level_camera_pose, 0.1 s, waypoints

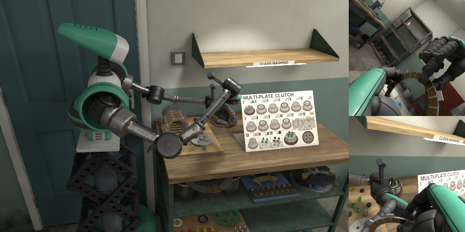R 220 507 1140, -25 89 38, 57 -18 80, 5, tips 15 33 125, 16 61 126, 6 44 74, -10 40 66, -22 39 60. L 210 563 1129, -40 -2 -92, -92 3 40, 96, tips 15 21 118, 21 -115 119, 4 -115 120, -13 -116 116, -28 -108 100. Base. Camera 801, 0 44 90, 100 0 0
R555627535475589538557482580005t500500500i500500500m500500500r500500500l500500500 L552641532460498408408503540096t500500500i500500500m500500500r500500500l500500500 B500500500

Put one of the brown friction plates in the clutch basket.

Ri501499500 L559641545460497408408501540096t499500500i500506503r501504502 B500501500
